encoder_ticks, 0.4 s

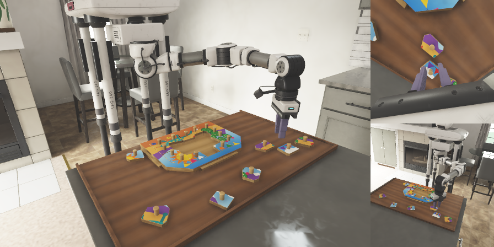R joints -56 96 92 74 83 90 109, 821 200 990, -1 -1 -100, -81 59 0, 29. Torso joints 688. Base. Camera 1248 -471 1358, -76 51 -40, 57 82 -4
1410,3145,3090,2887,2990,3077,3286,29,688,0,0,2048

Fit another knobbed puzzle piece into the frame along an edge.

1458,3127,3105,2781,3007,3064,3345,29,688,0,0,2048
